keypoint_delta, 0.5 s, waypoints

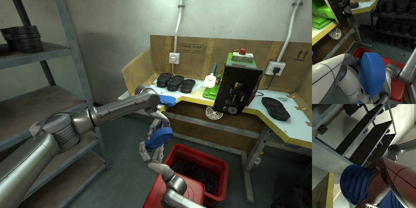R -24 594 522, -11 -38 92, -88 -39 -26, 104, tips 9 -10 132, 25 112 135, 7 109 136, -11 107 132. L 12 515 500, -18 90 -40, -83 -36 -43, 85, tips 11 -2 134, 26 -101 136, 7 -104 135, -11 -45 63. Base. Head 0 32. Camera 1279, 0 54 84, 100 0 0

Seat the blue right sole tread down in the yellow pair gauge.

R500500500494496498506504503t500499500i500501499m500501500r500501500 L500500500512505506487495494t499460497i498525500m499525497r500498497 B500500500
